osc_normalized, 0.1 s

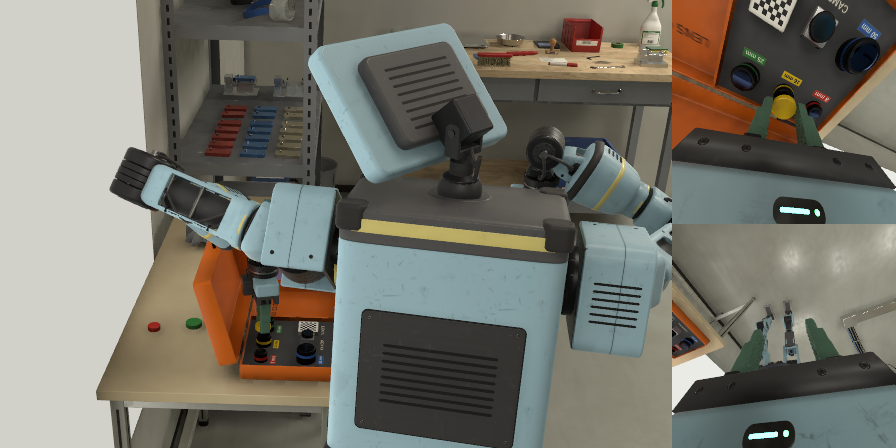R 354 -141 298, 0 0 -100, 1 -100 0, 58. L 285 401 81, -1 1 -100, -90 -43 0, 32. Base. Camera -1269 -52 1052, 89 17 -41, 20 -98 3

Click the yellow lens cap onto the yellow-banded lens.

[0.000, 0.000, 0.000, 0.000, 0.000, 0.000, -0.06, 0.000, 0.007, -0.012, 0.000, 0.000, 0.000, 0.55, 0.000, 0.000, 0.000]
